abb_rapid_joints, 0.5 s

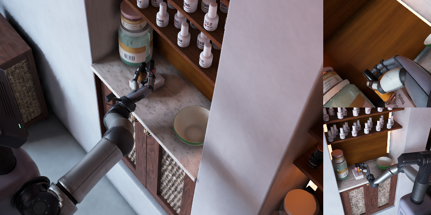R joints 100 -6 38 79 -9 84 58, 625 131 125, 62 73 28, 72 -68 17, 13, tips 12 25 105, 20 52 105, 5 49 105, -8 36 47. Torso joints 782. Camera -75 -774 1587, 37 42 -83, 78 -63 3
MoveAbsJ [100.1,-6.3,37.8,78.7,-8.7,83.6,57.8], vmax, fine, tool0;
g_MoveTo 13.1;
Set_thumb [12.3,25.0,104.5];
Set_index [19.8,52.0,104.6];
Set_middle [4.7,49.3,105.1];
Set_ring [-8.5,36.4,46.5];
Set_torso [782.3];

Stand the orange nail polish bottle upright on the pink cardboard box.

MoveAbsJ [90.9,-14.3,39.8,65.5,-1.9,94.0,49.9], vmax, fine, tool0;
g_MoveTo 0.2;
Set_thumb [15.1,40.7,100.0];
Set_index [18.7,44.8,102.0];
Set_middle [4.5,41.4,101.2];
Set_ring [-8.4,36.5,46.5];
